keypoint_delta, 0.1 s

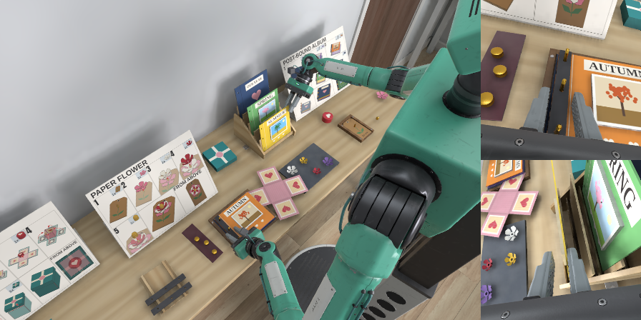R 224 1112 1086, -43 70 -58, -66 19 72, 17. L -9 1230 559, -57 54 62, 73 -1 68, 29. Base. Camera 2068, 1 81 59, 100 -1 0

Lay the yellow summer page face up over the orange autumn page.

R500500500499500500499500500 L500501500 B500500500
